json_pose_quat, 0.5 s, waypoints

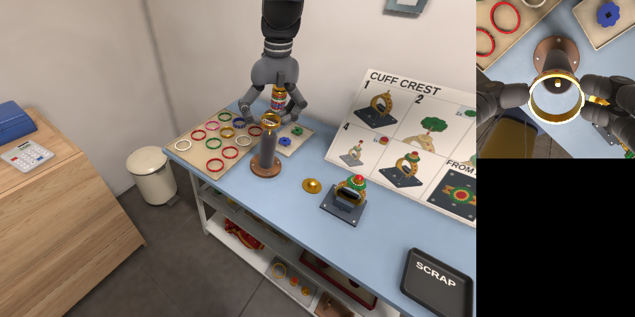R 634 77 182, 0 -1 -100, 43 -90 1, 48, tips 0 -37 162, 15 32 162, -15 36 162. Camera 134 20 531, 68 20 -71, 28 -96 0
{"arm": {"position": [0.634, 0.077, 0.182], "rotation": [0.003, 0.976, 0.219, 0.001], "gripper": 0.048, "thumb": [0.000, -0.037, 0.162], "index": [0.015, 0.032, 0.162], "middle": [-0.015, 0.036, 0.162]}}

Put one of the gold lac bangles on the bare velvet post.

{"arm": {"position": [0.637, 0.075, 0.108], "rotation": [0.002, 0.976, 0.219, 0.005], "gripper": 0.033, "thumb": [0.000, -0.021, 0.156], "index": [0.015, 0.023, 0.158], "middle": [-0.015, 0.022, 0.157]}}
